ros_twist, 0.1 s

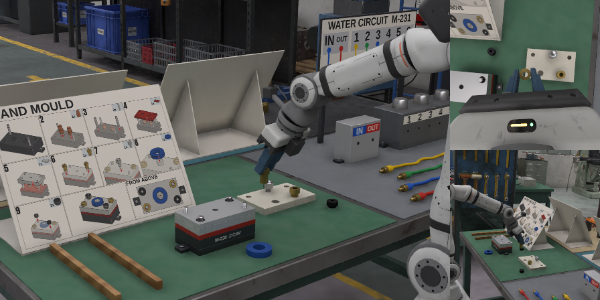R 503 38 114, 52 5 -85, 11 -99 1, 24. Base. Camera -574 1113 624, 71 -63 -30, -66 -75 1

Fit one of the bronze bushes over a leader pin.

twist: {linear: {x: -0.029, y: 0.203, z: 0.060}, angular: {x: 0.04, y: 0.00, z: 0.40}}
gripper: {position: 0.000}
cmd_vel: {linear: {x: 0.000, y: 0.000}, angular: {z: 0.00}}
